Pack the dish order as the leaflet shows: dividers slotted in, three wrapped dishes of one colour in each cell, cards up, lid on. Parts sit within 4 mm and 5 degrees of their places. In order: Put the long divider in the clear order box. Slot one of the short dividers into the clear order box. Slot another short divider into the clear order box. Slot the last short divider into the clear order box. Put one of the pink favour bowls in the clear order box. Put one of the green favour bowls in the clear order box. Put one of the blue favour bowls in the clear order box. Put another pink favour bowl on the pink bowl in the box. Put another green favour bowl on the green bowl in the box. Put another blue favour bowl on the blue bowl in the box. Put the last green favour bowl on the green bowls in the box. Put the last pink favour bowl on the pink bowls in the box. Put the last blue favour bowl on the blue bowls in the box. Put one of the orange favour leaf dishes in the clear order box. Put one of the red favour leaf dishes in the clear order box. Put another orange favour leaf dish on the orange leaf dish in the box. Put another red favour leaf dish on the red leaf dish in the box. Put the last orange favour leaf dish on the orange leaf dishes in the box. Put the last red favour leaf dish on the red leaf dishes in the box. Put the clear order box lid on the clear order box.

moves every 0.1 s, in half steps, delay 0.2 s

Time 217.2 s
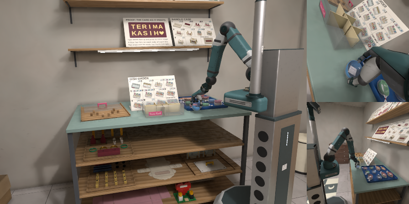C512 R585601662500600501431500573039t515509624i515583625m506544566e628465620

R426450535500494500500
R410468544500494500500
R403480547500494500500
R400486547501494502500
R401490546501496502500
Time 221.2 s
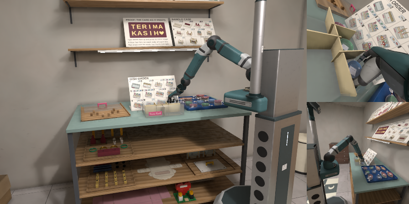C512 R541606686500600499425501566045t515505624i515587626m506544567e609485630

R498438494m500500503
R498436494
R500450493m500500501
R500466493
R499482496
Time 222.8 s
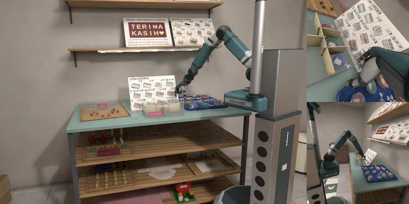C512 R559587690500600500432500574050t515503624i515591626m506544574e623470624

R610500524502520499500
R610502524500520497500
R612500525500522497500
R614500526499522498500
R614500526502522499500
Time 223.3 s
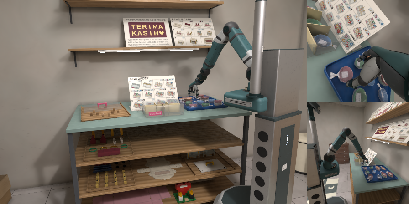C512 R588587696500600500447500585050t515503624i515591626m506544574e634464625

R614502526502522499500
R616500527500524500500
R619500527499524498500
R618500525500522497500
R611500523502522499500
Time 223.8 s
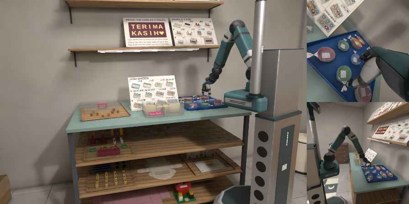C512 R616587703501600500467500594050t515503624i515591626m506544574e646462626

R596500520502520499500
R575502515500514500500
R550502509500508500500
R528500504
R516500501
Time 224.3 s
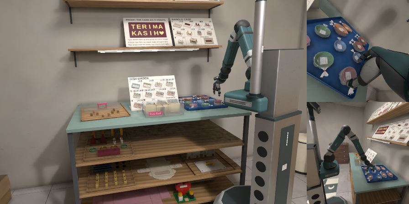C512 R636587708501600500482500598050t515503624i515591626m506544574e654462628

hold
hold
R511500494497500500500
R515502483492500499500
R518502471485500497500
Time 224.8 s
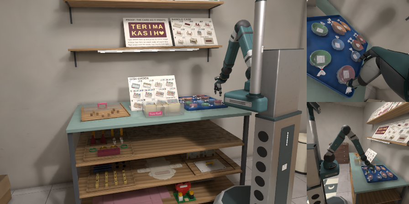C512 R639587709502600500484500599050t515503624i515591626m506544574e655462628

R523504457476498495500
R527506446471500495500
R529506442466500496500
R529512445468500497500
R525528453472500496500
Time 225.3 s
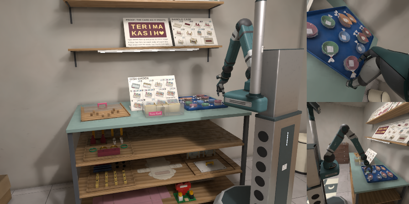C512 R643588698506598481484520597050t515502624i515591626m506544574e656460626

R520542467480500497500
R513548485490500500500
R518540501497500500500
R531522517
R539510528502498499500
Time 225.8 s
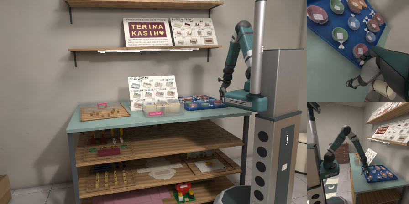C512 R647597689508593463485538592050t515502624i515591626m506544574e657462630

R538504534502498499500
R530502540
R523500546
R517500548
R507500548
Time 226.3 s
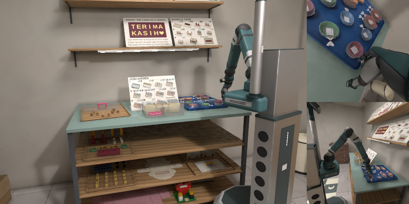C512 R654599698510593464486537592050t515502624i515591626m506544574e659467636

R495500546
R486500544
R482502536
R481502527500500503500
R486500518
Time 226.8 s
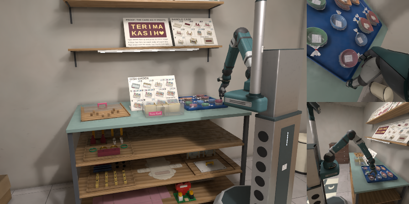C512 R652598711510593464485537592050t515502624i515591626m506544574e659472642

R495500506
hold
hold
R503500498
R496500501501498502500
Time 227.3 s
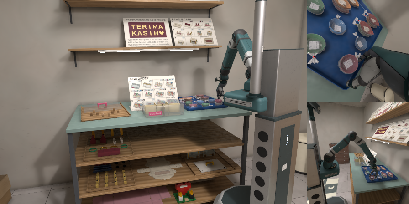C512 R648599714510593463485538591050t515502624i515591626m506544574e657474644

R487500503501496502500
R493498500
R504492499
R509472495504502502500
R506454495508504504500
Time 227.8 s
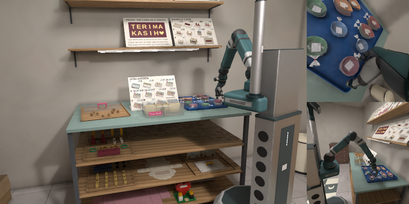C512 R646598715510593464484537591050t515502624i515591626m506544574e656474644

R502458493518506504500
R498476491528506506500
R497488490532506508500
R497492490532508508500
R497494490530506510500
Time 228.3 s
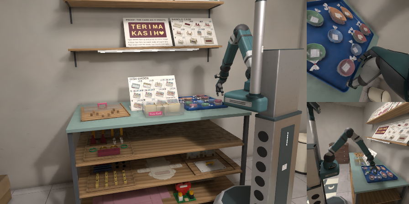C512 R645590714506598479487522597050t515502624i515591626m506544574e657467637

R498496491527504509500
R500496493520504507500
R504498495514502505500
R505500496508502504500
hold
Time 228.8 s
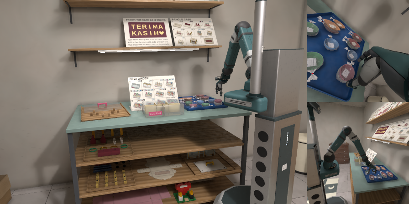C512 R642588713498600502492498600050t515502624i515591626m506544574e656463631

hold
R509502498500498500500
hold
hold
R509502498
R510516500
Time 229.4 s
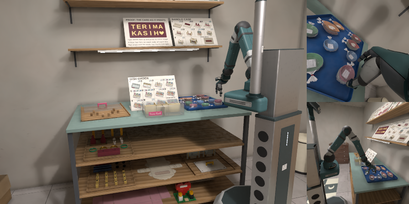C512 R642588713498600505492495600050t515502624i515591626m506544574e656463631

R508532501
R507546502
R507550502
R507542500500498500500
R507530500
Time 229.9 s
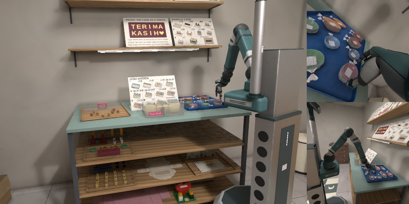C512 R642595714498600505492495600050t515502624i515591626m506544574e656466635

R507514500
hold
R509502498
hold
R507500500498500501500t500505500i500496500
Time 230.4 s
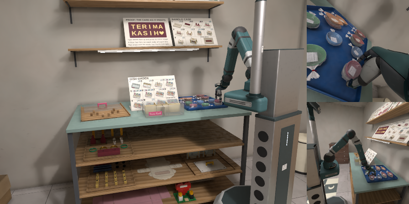C512 R642600714498600504491495600050t515502624i515591626m506544574e655471640

hold
Rt500505500i500496500
Rt500505500i500496500
Ri500496500
Rt500504500i500496500
Rt501502500i501498500
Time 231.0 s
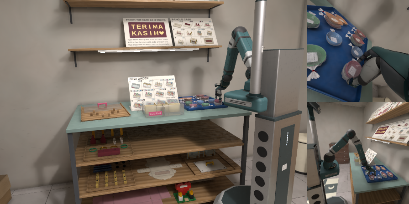C512 R642600714498600504492496600042t515508624i515586626m506544574e655471640

Rt501506500i501494500m500500497
hold
Rt500507500i500493500m500500497
Rm500500497
Rm500500497
Rm500500497
hold
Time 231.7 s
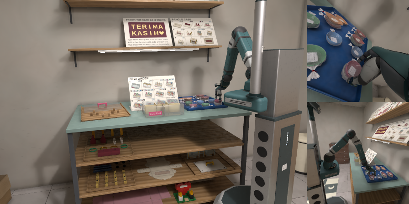C512 R642601714498600504492496600040t515510624i515584625m506544570e655471640

R509484498m500500497
R508462497
R505438496
R498424497500496500500
R470434490500490500500
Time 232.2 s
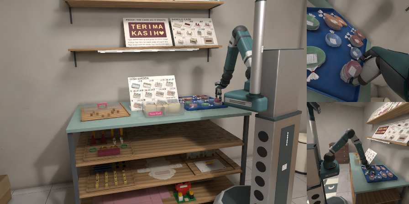C512 R642597714498600504492496600040t515510624i515584625m506544566e655468638

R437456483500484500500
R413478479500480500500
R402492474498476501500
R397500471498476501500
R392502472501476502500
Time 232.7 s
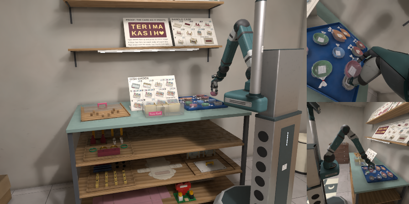C512 R629582711498600504481496598040t515510624i515584625m506544566e652461626

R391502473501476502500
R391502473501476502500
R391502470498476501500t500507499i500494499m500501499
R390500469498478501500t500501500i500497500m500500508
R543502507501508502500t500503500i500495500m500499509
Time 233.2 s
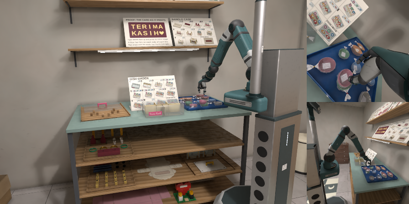C512 R601582704497600503460496591031t515515624i515578625m506544566e642462625

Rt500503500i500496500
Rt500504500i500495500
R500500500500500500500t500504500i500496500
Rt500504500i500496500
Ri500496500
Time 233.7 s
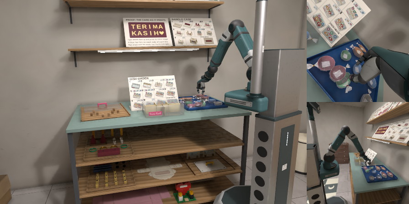C512 R601582704497600504459495591023t515520624i515572625m506543574e642462625

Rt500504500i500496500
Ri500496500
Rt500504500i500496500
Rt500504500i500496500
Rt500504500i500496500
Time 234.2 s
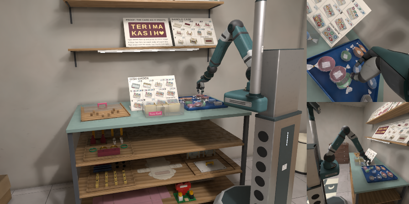C512 R600582704497600504459496591014t515526624i516566625m506543574e642462625

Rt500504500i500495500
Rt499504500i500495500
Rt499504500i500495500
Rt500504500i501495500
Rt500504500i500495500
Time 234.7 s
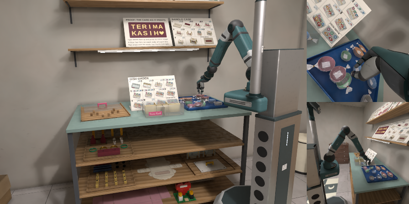C512 R601582704497600504459496591005t515532624i516559626m506543574e642462625

Rt500504500i501495500
Rt500498500i500499500
Rt500485500i499517499
R503502498t500473500i499528500
R499506496500496497500t500470500i499531500
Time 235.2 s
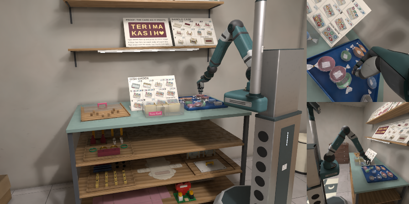C512 R601582704497600504459496591000t515536624i516553626m506543574e642462625

R495510494504490495500i499525499
R490516490505482491500i500513499
R485520487506478488500
R481524485505474486500
R479526483506474485500
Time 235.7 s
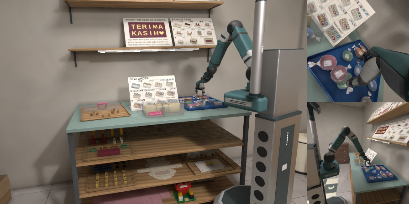C512 R600584703500600505455495589047t515504625i515588626m506543574e641462625

R479526483506474485500
R483526485507476487500
R487530490505482491500
R495536494504490495500
R500538500
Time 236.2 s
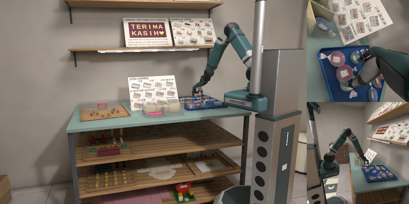C512 R595590700511599512434498576050t515502624i515591626m506543574e636465628

R504540502
R507540502500502500500
R508536504
R507528502
R506522501
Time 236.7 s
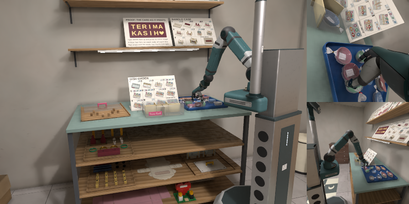C512 R594601700514598515430499571050t515502624i515591626m506543574e633471634

R503512500
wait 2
Rt500504500i500497500
Rt500505500i500496500
Rt500505500i500496500
Rt500505500i500496500
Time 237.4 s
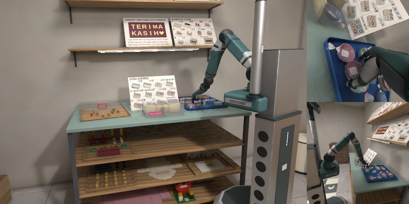C512 R595606701514598515430499572050t515502624i515591626m506543574e632474637

Rt500504500i500496500
Rt500504500i500496500
Rt500501500i500499500
Rt500504500i500496500m500500499
Rt500506500i500494500m500500497
Rt500507500i500493500
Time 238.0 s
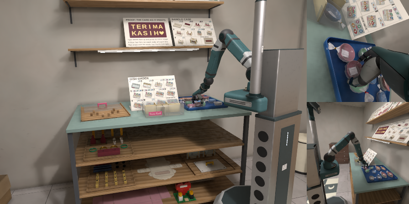C512 R595605701514598515430499572040t515509624i515585626m506543574e632474637

Rm500500497
Rm500500497
Rm500500497
Rm500500497
hold
Rm500500497
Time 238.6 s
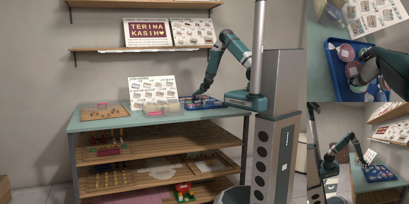C512 R595605701514598515430499572039t514510624i515584626m506543569e632474637

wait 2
R502498499m500501499
R500492497
R500484497
R500478497
R502472499
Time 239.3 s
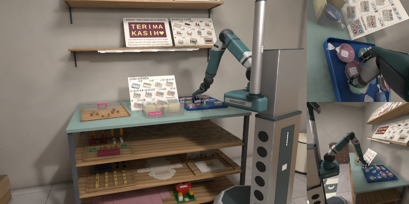C512 R595605701514598515430499572040t514510624i515584626m506544565e632474637

R502464499498502501500
R504464499498506504500
R506472501495512506500
R505482504493516510500
R505488504491520512500
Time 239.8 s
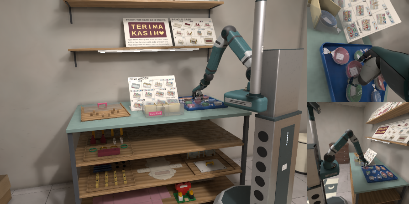C512 R595597701513598514432499573039t515510624i515583626m506544565e635469632

R505490504491522512500
R508490504493522513500
R508490504493522513500
R508490504491522512500
R508490504491522512500
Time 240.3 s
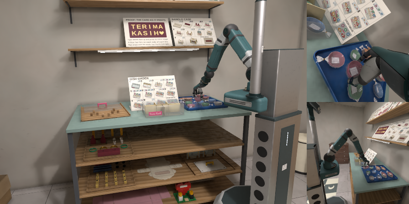C512 R596593701506600505445499583039t515510624i515583626m506544565e637467630

R507490502491522512500
R507492502493518510500
R506494501496514508500
R506496501496508505500
hold
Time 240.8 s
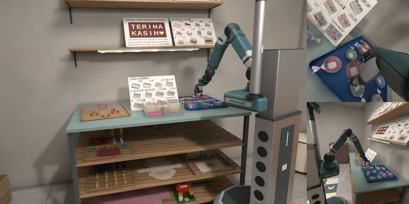C512 R597590703494600497464501593039t515510624i515583626m506544565e638466629

hold
R502502496
R498502484
R491504469500496500500
R480506445500490500500
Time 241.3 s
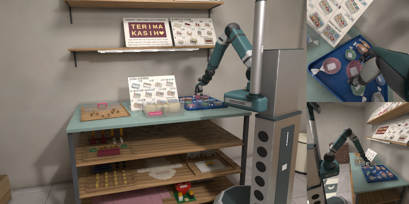C512 R597589703492600496468502595039t515510624i515583626m506544565e639466629

R471508424500486500500
R466508413500484500500
R462510405500482500500
R460512402500480500500
R459512400500478500500
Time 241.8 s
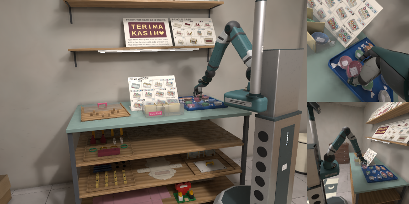C512 R591591687492600495459501591039t515510624i515583626m506544565e637463624

R460514402500478500500
R460520409498480501500
R469534430498486501500
R479550456498492501500
R487552477
